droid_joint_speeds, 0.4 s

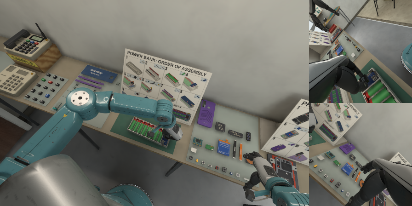R joints 8 59 36 130 67 -100 19, 400 -430 1007, 0 0 -100, 100 0 0, 96, tips 15 -12 123, 21 106 124, 4 106 125. L joints 101 -1 -94 78 93 -65 -15, 463 -106 916, 8 28 -96, 3 96 29, 7, tips 15 -33 124, 16 -65 125, 7 -45 64. Torso joints 252. Base. Camera 202 -95 1620, 50 13 -86, 33 -94 5

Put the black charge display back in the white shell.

[0.00, 0.00, 0.00, 0.00, 0.00, 0.00, 0.00, 0.00, 0.000, 0.000, 0.000, 0.000, 0.000, 0.000, 0.000, 0.000, 0.000, -0.15, 0.06, 0.03, -0.04, 0.05, 0.07, -0.11, 1.00, 0.000, 0.000, 0.000, 0.000, 0.000, 0.000, 0.000, 0.000, 0.000, 0.000, 0.000, 0.000, 0.000]
